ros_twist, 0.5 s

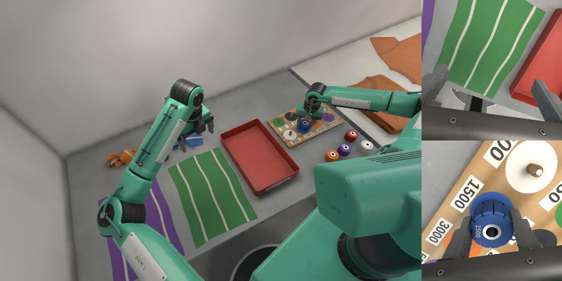R 459 -554 45, 0 0 -100, 82 57 0, 48. L 569 -15 317, 0 0 -100, 0 -100 0, 110. Base. Camera 132 204 957, 50 -32 -80, -63 -77 -9

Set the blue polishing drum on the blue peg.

right_twist: {linear: {x: 0.001, y: 0.001, z: -0.013}, angular: {x: 0.00, y: 0.00, z: 0.00}}
right_gripper: {position: 0.033}
left_twist: {linear: {x: 0.000, y: 0.000, z: 0.000}, angular: {x: 0.00, y: 0.00, z: 0.00}}
left_gripper: {position: 0.110}
cmd_vel: {linear: {x: 0.000, y: 0.000}, angular: {z: 0.000}}
